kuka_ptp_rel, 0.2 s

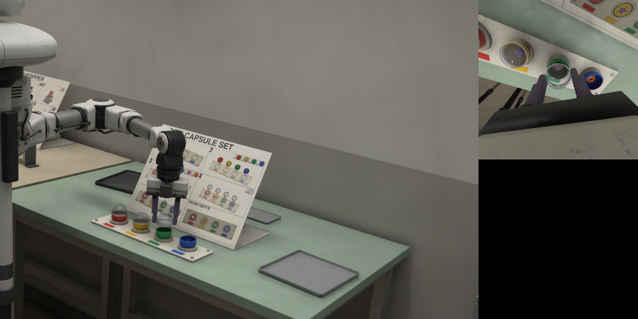R joints -9 92 90 117 88 90 38, 526 -330 930, 0 0 -100, 57 -82 -1, 47. Torso joints 664. Base. Camera -867 -1486 1610, 80 53 -26, 57 -81 10

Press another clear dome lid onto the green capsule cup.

PTP_REL {A1 0.05, A2 -0.92, A3 1.46, A4 0.01, A5 1.48, A6 -0.91, A7 -0.05}
GRIP(39.8)
